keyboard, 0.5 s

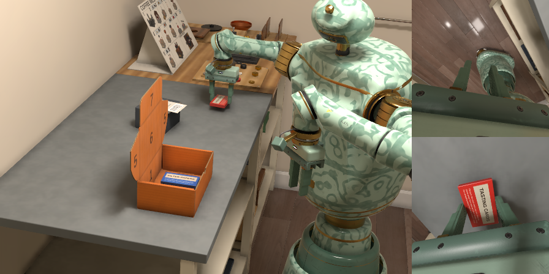R 100 886 2228, 1 100 0, -95 1 31, 54. L 261 770 1398, -1 100 0, -42 0 91, 34. Base. Camera 1781, 2 42 91, 100 -5 0

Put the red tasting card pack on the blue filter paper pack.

R> a28 r85 s49 e9 x5
